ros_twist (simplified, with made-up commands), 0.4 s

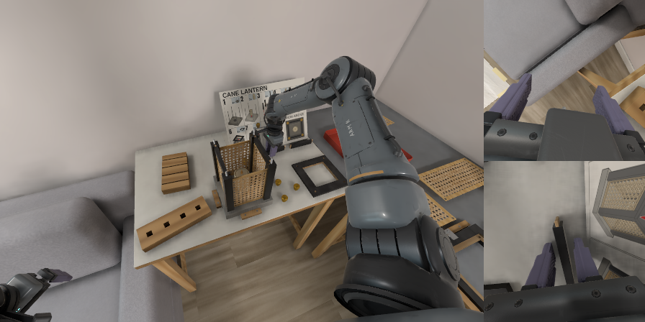R 369 -714 16, 0 0 -100, 77 -64 0, 30. L 638 95 127, 25 -7 -96, 0 -100 7, 94. Base. Head -63 48. Camera 196 -70 683, 30 -59 -75, -89 -46 0

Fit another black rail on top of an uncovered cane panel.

right_twist: {linear: {x: 0.000, y: 0.000, z: 0.000}, angular: {x: 0.00, y: 0.00, z: 0.00}}
right_gripper: {position: 0.000}
left_twist: {linear: {x: 0.000, y: 0.000, z: 0.000}, angular: {x: 0.00, y: 0.00, z: 0.00}}
left_gripper: {position: 0.094}
cmd_vel: {linear: {x: 0.000, y: 0.000}, angular: {z: 0.000}}
head: {pan: 0.00, tilt: 0.00}
